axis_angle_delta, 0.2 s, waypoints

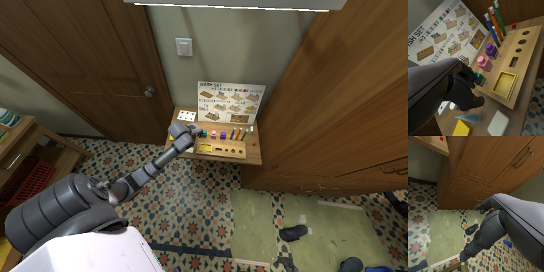R 270 -330 84, 0 0 -100, 100 0 0, 96, tips 15 -12 123, 26 105 124, 5 106 125, -16 106 122, -40 102 103. L 465 371 118, 0 1 -100, -100 -6 0, 29, tips 15 -25 124, 22 -69 125, 5 -69 125, -11 -40 66, -27 -37 59. Base. Head 45 60. Camera 207 47 856, 35 36 -87, 71 -70 0

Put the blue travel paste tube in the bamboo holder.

right position: 0.0 0.0 0.0; rotation: -0.98 -0.02 -0.20 0.2; thumb: 0.0 0.0 0.0; index: 0.0 0.0 0.0; ring: 0.0 0.0 0.0
left position: -1.7 4.3 1.3; rotation: -0.03 0.01 -1.00 18.2; gripper: 2.3; thumb: 0.0 -0.5 -0.1; index: 0.0 0.2 0.0; middle: 0.0 0.3 0.0; ring: 0.0 0.0 -0.1; little: 0.0 0.0 0.0
base: 0.0 0.0 0.0
